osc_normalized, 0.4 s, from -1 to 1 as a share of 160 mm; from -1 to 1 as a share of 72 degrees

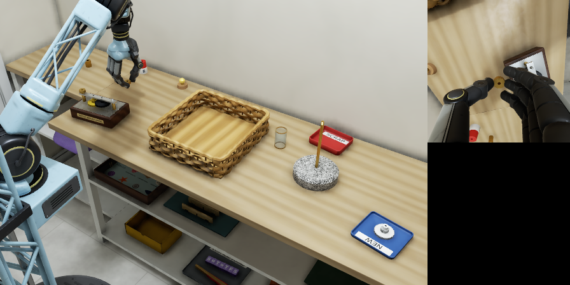R 735 146 947, -1 0 -100, -91 41 1, 20, tips 0 -22 175, 30 18 177, 0 21 178, -30 15 177. Base. Camera -546 -991 1887, 69 40 -60, 49 -87 -2

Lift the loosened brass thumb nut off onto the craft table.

[0.214, -0.027, -0.038, -0.001, 0.000, -0.587, 0.92, 0.000, 0.000, 0.000, 0.000, 0.000, 0.000, 0.000, 0.000, 0.000, 0.000, 0.000, 0.000, 0.000, 0.000, 0.000]
